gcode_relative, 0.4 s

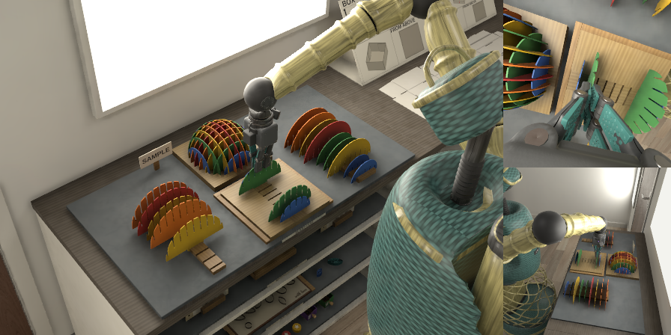R 605 91 871, -1 0 -100, -100 -5 1, 2. Base. Camera -450 907 2063, 59 -44 -67, -60 -80 0

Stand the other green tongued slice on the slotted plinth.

G91 G1 X0.1 Y0.0 Z-4.1 A0.0 B0.0 C0.0 S16.6
